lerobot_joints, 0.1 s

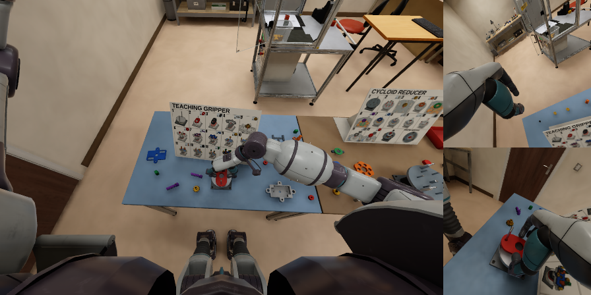R joints 34 44 -63 122 68 -59 -26, 332 -1 59, -16 6 -99, 3 100 6, 29, tips 24 25 134, 24 92 136, 9 56 79. L joints 91 40 -45 107 62 -111 49, 663 182 651, 0 0 -100, -100 0 0, 12, tips 22 -35 154, 23 -81 155, 9 -54 93. Torso joints 565. Base. Head 0 60. Camera 99 0 748, 50 0 -87, 0 -100 0
{"right_j1.pos": 33.8, "right_j2.pos": 44.5, "right_j3.pos": -62.9, "right_j4.pos": 122.2, "right_j5.pos": 68.1, "right_j6.pos": -58.6, "right_j7.pos": -26.4, "right_grip.pos": 24, "right_thumb_x.pos": 23.9, "right_thumb_y.pos": 25.1, "right_thumb_z.pos": 133.8, "right_index_x.pos": 24.4, "right_index_y.pos": 92.2, "right_index_z.pos": 136.3, "right_middle_x.pos": 8.5, "right_middle_y.pos": 55.9, "right_middle_z.pos": 78.7, "left_j1.pos": 91.4, "left_j2.pos": 39.6, "left_j3.pos": -44.7, "left_j4.pos": 106.6, "left_j5.pos": 61.7, "left_j6.pos": -110.8, "left_j7.pos": 48.8, "left_grip.pos": 10, "left_thumb_x.pos": 21.5, "left_thumb_y.pos": -34.9, "left_thumb_z.pos": 153.8, "left_index_x.pos": 23.0, "left_index_y.pos": -80.9, "left_index_z.pos": 154.7, "left_middle_x.pos": 8.5, "left_middle_y.pos": -54.4, "left_middle_z.pos": 93.0, "t1.pos": 564.8, "forward.pos": 0.0, "left.pos": 0.0, "turn_left.pos": 0.0, "pan.pos": 0.0, "tilt.pos": 60.2}

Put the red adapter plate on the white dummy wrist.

{"right_j1.pos": 33.4, "right_j2.pos": 44.5, "right_j3.pos": -63.1, "right_j4.pos": 121.8, "right_j5.pos": 67.9, "right_j6.pos": -58.2, "right_j7.pos": -27.0, "right_grip.pos": 11, "right_thumb_x.pos": 23.8, "right_thumb_y.pos": 30.2, "right_thumb_z.pos": 132.4, "right_index_x.pos": 25.3, "right_index_y.pos": 85.8, "right_index_z.pos": 134.3, "right_middle_x.pos": 8.5, "right_middle_y.pos": 56.1, "right_middle_z.pos": 79.3, "left_j1.pos": 91.4, "left_j2.pos": 39.6, "left_j3.pos": -44.7, "left_j4.pos": 106.7, "left_j5.pos": 61.7, "left_j6.pos": -110.8, "left_j7.pos": 48.8, "left_grip.pos": 10, "left_thumb_x.pos": 21.6, "left_thumb_y.pos": -34.9, "left_thumb_z.pos": 153.8, "left_index_x.pos": 23.4, "left_index_y.pos": -81.4, "left_index_z.pos": 155.1, "left_middle_x.pos": 8.5, "left_middle_y.pos": -54.3, "left_middle_z.pos": 93.1, "t1.pos": 564.9, "forward.pos": 0.1, "left.pos": -0.1, "turn_left.pos": 0.0, "pan.pos": -0.1, "tilt.pos": 60.2}
